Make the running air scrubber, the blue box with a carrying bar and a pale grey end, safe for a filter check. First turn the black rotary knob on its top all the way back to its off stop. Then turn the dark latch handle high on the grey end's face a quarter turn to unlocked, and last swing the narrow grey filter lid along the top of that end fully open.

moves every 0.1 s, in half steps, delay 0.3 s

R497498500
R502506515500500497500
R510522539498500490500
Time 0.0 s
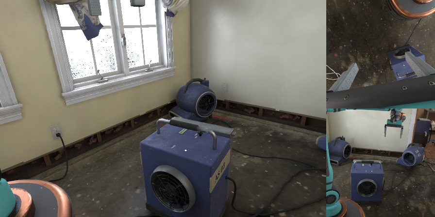C521 R482493335500600500428500569110

R520540567499504483500
R528554591500512476500
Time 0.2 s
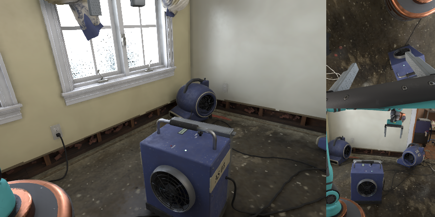C521 R482493335500600500428500569110

R533564606503522473500
R536568614507530471500
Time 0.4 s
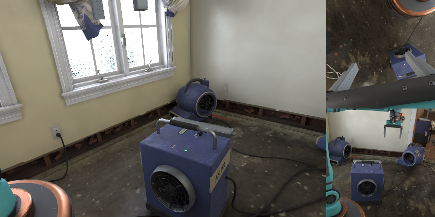C521 R484495338502600499428502569110

R535570616510536471500
R536570614514538470500
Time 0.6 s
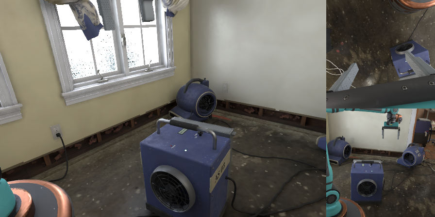C521 R486500346509600499430507571110

R535568613519538471500
R536568612521538471500
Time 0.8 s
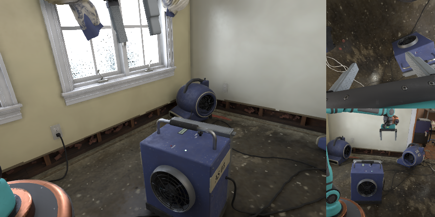C521 R489506355516599499437511577110

R536570612523538478500
R538572616525540485497
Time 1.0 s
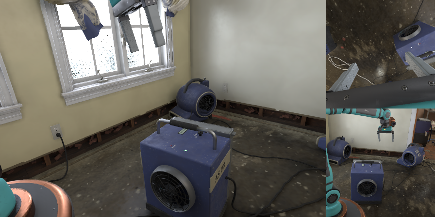C521 R492512364524597501447513584110

R539574617525540493500
R539574620525540499492
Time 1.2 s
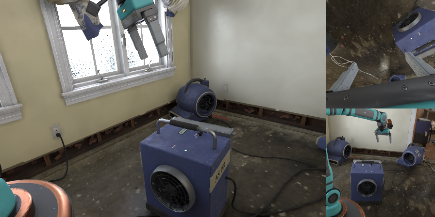C521 R495517373532595503457511590110

R541576619527540503500
R541578619526540505491
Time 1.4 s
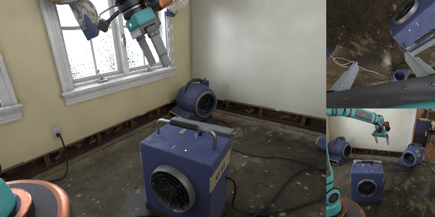C521 R498523382536593505468507594107

R539578617526542505500
R539578617524542506491
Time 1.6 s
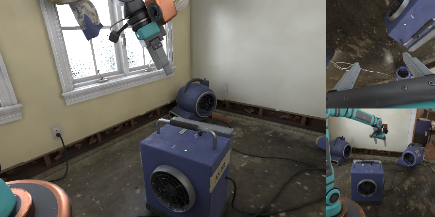C521 R502530392537593508479500598099

R538578616524542506500
R539578614524542506492
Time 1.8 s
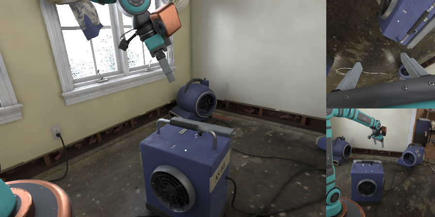C521 R505536402536593510490493599090

R540578613526544507500
R540578610526544507491
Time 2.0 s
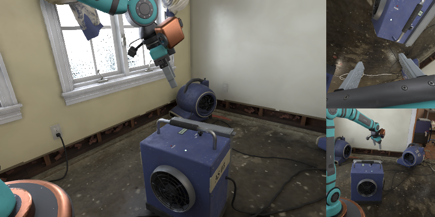C521 R509543411536592512503486599081

R539576606524544509500
R536576603523544507491
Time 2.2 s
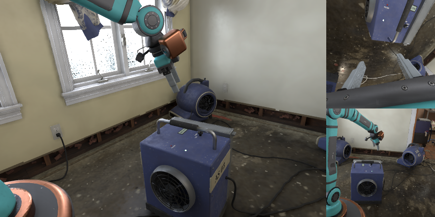C521 R512549421536592514515480597073

R534574599523544507500
R535574595522544509491
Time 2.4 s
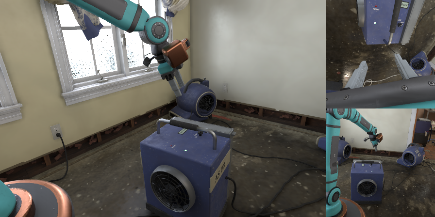C521 R516556429536592515527474593064

R534574591522544509500
R535572586522544509491
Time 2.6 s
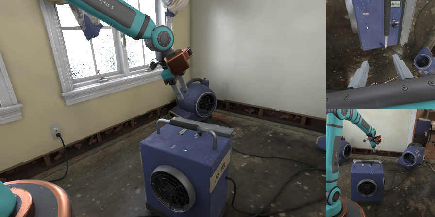C521 R519562438535592517539469587055

R532572581522544509500
R532570575520544510495
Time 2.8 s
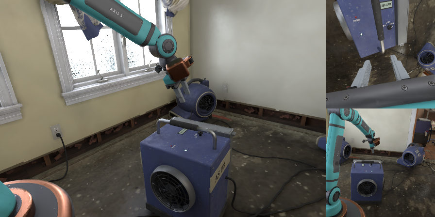C521 R522569446535592518551465579046

R530568571518544513500
R528566567515544516500
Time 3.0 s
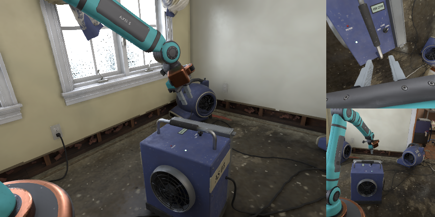C521 R525575453535592519561462570037

R528564558514544518500
R526564551512544519500
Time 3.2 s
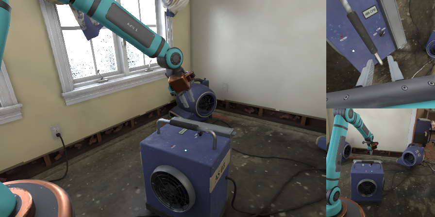C521 R527581459535592519570461559032

R525562547509544519500
R524560541509544519500
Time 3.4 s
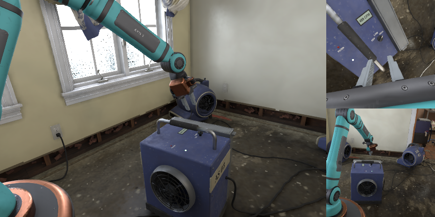C521 R530586464533593519579462548032

R523560534505538518500
R523560529501528517500
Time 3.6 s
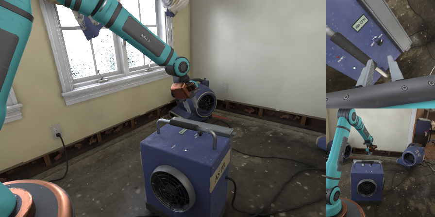C521 R532592468530594518586465536032

R516550520499518513500
R510532512
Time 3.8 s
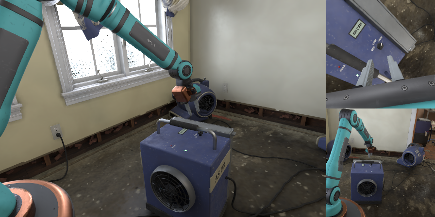C521 R534597472527595517592470525032

hold
hold
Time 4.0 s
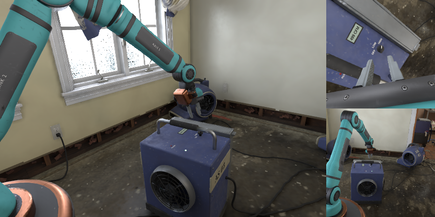C521 R536602474523596515595474517032

hold
hold
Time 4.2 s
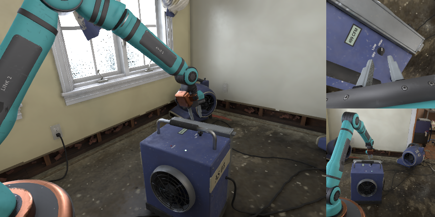C521 R537605475522597514596476515032

hold
R497494500
hold
R497492500
hold
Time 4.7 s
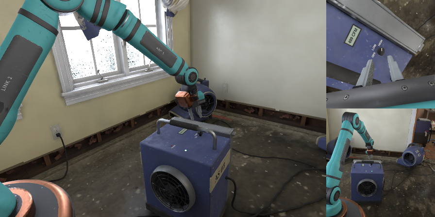C521 R537605475522597514596476515032

hold
hold
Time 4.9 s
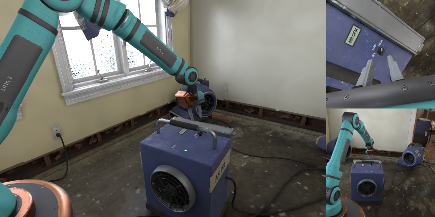C521 R537605475522597514596476515032

R499500499499500501500
R504510501496506507500
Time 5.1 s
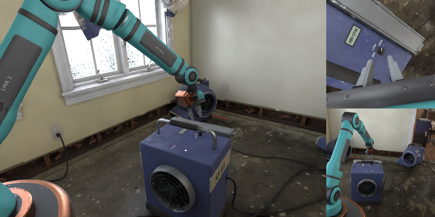C521 R537605475522597514596476515032

R510524504492514515500
R517538505488524522500
R517550505486530528500
R516556504487530529500
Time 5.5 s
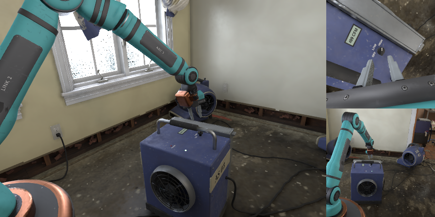C521 R537605475521597513596477514032

R513556504487528526500
R509556502491520519500
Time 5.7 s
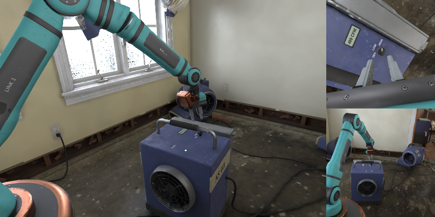C521 R538608476516598510598483509032

R506554503495512512500
R503548500
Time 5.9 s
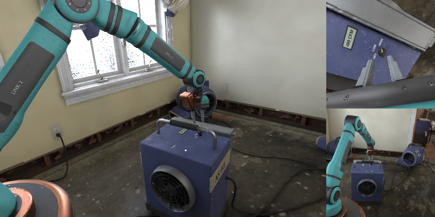C521 R540613476508600504600492501032

R503536500
R500520500
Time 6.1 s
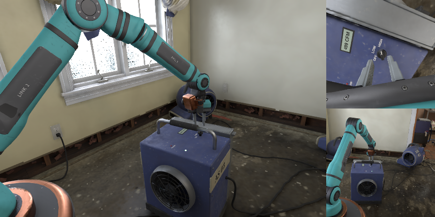C521 R541618476502600501600498494032

hold
hold
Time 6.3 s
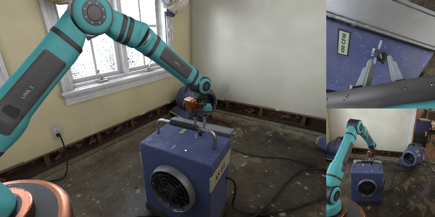C521 R541622476500600500600500492032

R497498500500500500468
hold
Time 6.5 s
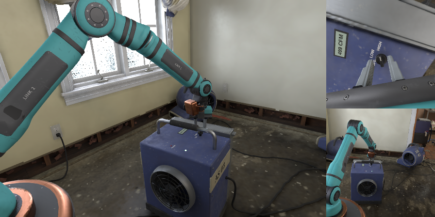C521 R542625476500600500600500492032

hold
hold
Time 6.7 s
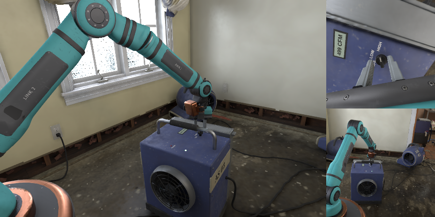C521 R542625476500600500600500492032

R496498499
hold
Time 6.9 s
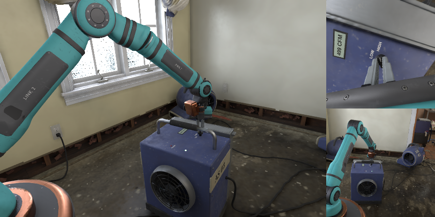C521 R542625476500600500600500492008

hold
R494498500500464500500
R494498500500426500500
R494498500500390500500
R494498500500370500500
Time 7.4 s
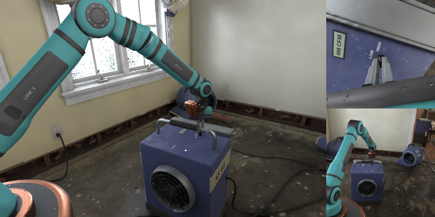C521 R542625476500600500600500492008

R496498499500360500500
R496498499500356500500
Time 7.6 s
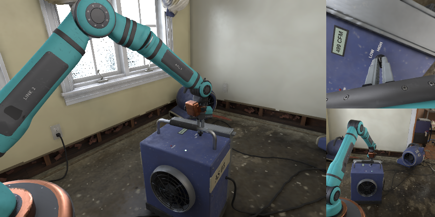C521 R542625476500600500600500507008

R497498500500356500500
R496498502499356499500
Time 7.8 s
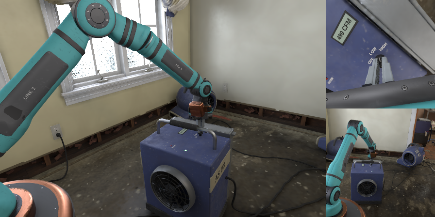C521 R542625476500600500592500540008

R496498502500356500500
R496498502500358500500
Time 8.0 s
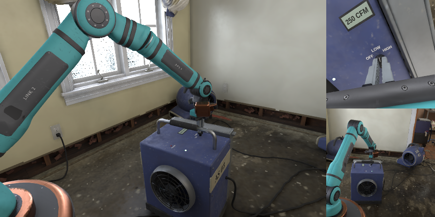C521 R542625476500600500569500573008

R496498502500372500500
R497498500500394500500
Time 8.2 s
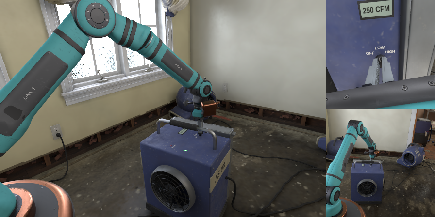C521 R542625476500600500535500594008

R496498502500430500500
hold
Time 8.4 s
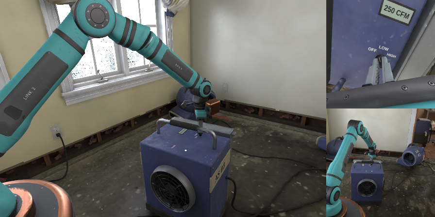C521 R542625476500600500496500600008

hold
hold
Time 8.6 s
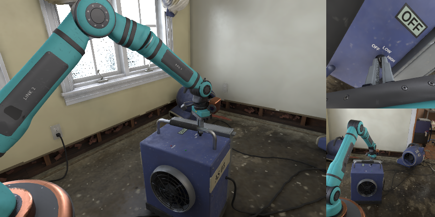C521 R542625476500600500464500593008

hold
R496498502500492500500
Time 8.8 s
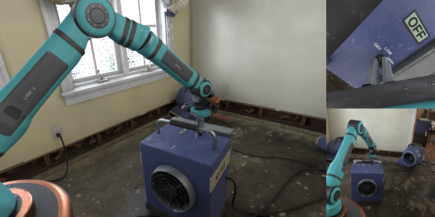C521 R542625476500600500453500588009

hold
R496498502500492500523
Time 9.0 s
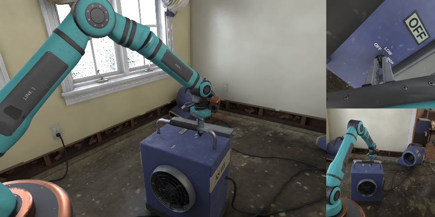C521 R542625476500600500452500588009

hold
hold
hold
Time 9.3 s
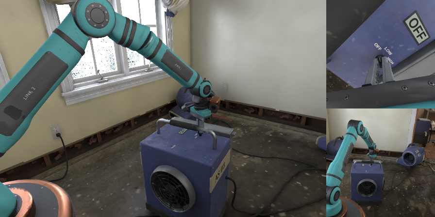C521 R542625476500600500452500588009

R500486500500502497500
R500470500498512493500
